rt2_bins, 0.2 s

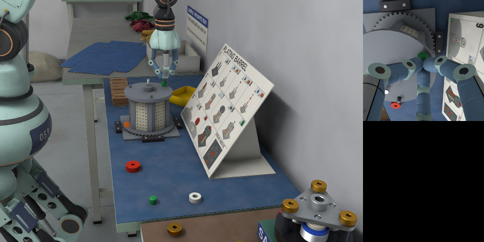R 426 103 160, 1 1 -100, 96 -29 0, 2, tips 0 -9 146, 7 4 146, -8 5 145. Base. Camera 585 -1061 556, -8 90 -43, 99 10 3

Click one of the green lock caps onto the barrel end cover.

0 128 128 126 128 128 128 255 128 123 132 135 132 133 121 131 133 128 128 128
